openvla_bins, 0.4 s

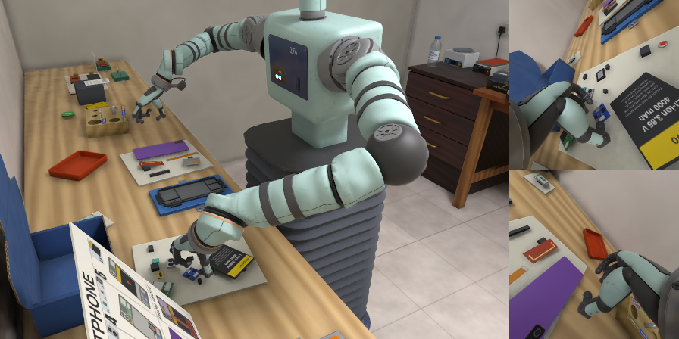R -330 -149 1272, 1 87 49, -89 23 -39, 25, tips 13 13 91, 14 64 92, 5 37 62. L -125 204 808, 1 87 49, 86 25 -46, 24, tips 13 -14 90, 14 -64 92, 5 -37 62. Base. Camera 585, -1 -87 -49

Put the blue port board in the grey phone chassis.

128 128 128 128 128 128 78 128 128 128 128 128 128 128 128 128 128 136 132 126 128 128 76 128 128 128 128 128 128 128 128 128 128 128 128
